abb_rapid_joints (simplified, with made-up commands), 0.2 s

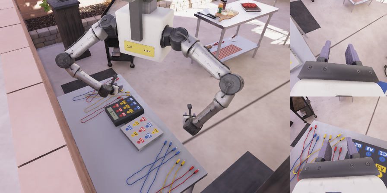R joints 56 40 -124 114 105 -68 65, 102 -191 182, -89 2 -46, 2 100 0, 44. L joints 60 67 -122 99 115 -78 34, 156 396 182, -85 -26 -46, -29 96 0, 44. Torso joints 630. Base. Camera 1039 529 1163, -65 -34 -68, -45 89 -2
T_ROB_R: MoveAbsJ [55.9,40.3,-124.0,114.0,105.3,-67.8,64.7], v10, fine, tool0;
T_ROB_R: g_MoveTo 43.9;
T_ROB_L: MoveAbsJ [59.5,66.8,-122.3,99.0,114.6,-78.1,34.2], v10, fine, tool0;
T_ROB_L: g_MoveTo 43.7;
Set_torso [629.6];
Set_base [0.0,0.0,0.0];

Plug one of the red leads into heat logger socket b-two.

T_ROB_R: MoveAbsJ [55.8,40.3,-124.0,114.0,105.3,-67.8,64.7], v100, fine, tool0;
T_ROB_L: MoveAbsJ [59.5,66.9,-122.3,99.0,114.5,-78.1,34.2], v300, fine, tool0;
Set_base [12.5,-9.3,-5.9];
